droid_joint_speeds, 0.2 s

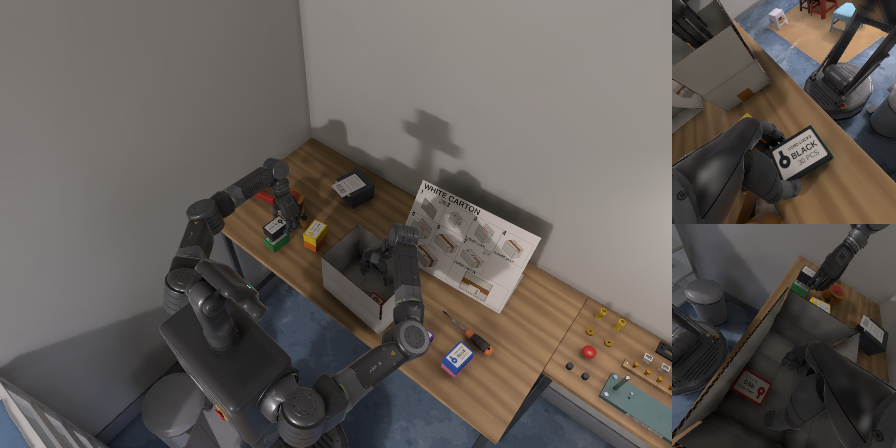R joints 76 9 -66 59 88 -89 -40, 511 -2 961, -17 -25 -95, -2 97 -25, 75, tips 15 2 125, 21 92 126, 4 92 126, -13 93 122, -27 92 108. L joints 66 49 -61 52 93 -98 -88, 479 429 892, -17 26 -95, 6 97 25, 52, tips 15 -13 124, 21 -80 125, 4 -80 125, -12 -74 122, -28 -75 109. Torso joints 329. Base. Camera -134 -522 2273, 42 45 -78, 70 -71 -3

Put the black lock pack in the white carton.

[0.40, 0.11, 0.13, 0.06, 0.23, -0.36, 0.11, 0.22, 0.000, 0.000, 0.000, 0.000, 0.000, 0.000, 0.000, 0.000, 0.000, 0.000, 0.000, 0.000, 0.000, 0.000, 0.000, 0.45, 0.11, 0.08, 0.42, 0.12, -0.49, 0.52, 0.62, 0.000, 0.000, 0.000, 0.000, 0.000, 0.000, 0.000, 0.000, 0.000, 0.000, 0.000, 0.000, 0.000, 0.000, 0.000, -0.002, 0.000, 0.000, 0.00]
